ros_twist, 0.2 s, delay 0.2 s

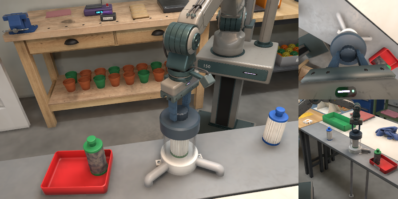R 700 0 211, -1 -2 -100, 96 -29 -1, 47. Camera 1222 202 650, -71 -41 -57, -46 89 -6

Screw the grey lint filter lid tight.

twist: {linear: {x: -0.001, y: 0.001, z: 0.004}, angular: {x: -0.02, y: -0.05, z: -1.18}}
gripper: {position: 0.037}
